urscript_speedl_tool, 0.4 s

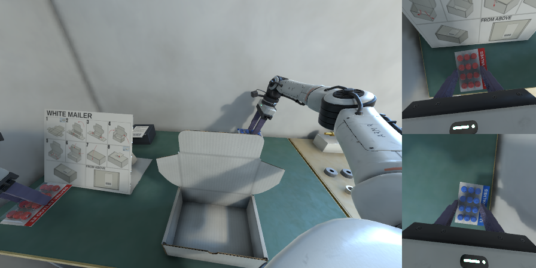R 275 390 612, -24 97 4, 16 0 99, 67. L -513 390 232, 2 97 24, 100 0 -8, 67. Base. Head -32 33. Camera 474, 0 55 84, 100 0 0

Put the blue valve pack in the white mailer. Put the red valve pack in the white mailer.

speedl(in_tool([0.064, -0.064, -0.062, -0.02, -0.01, -0.12]), a=5) # right
rq_move(137) # right
speedl(in_tool([0.000, 0.000, 0.000, 0.00, 0.00, 0.00]), a=5) # left
rq_move(137) # left
set_base([0.000, 0.000, 0.000])
set_head([0.00, 0.00])
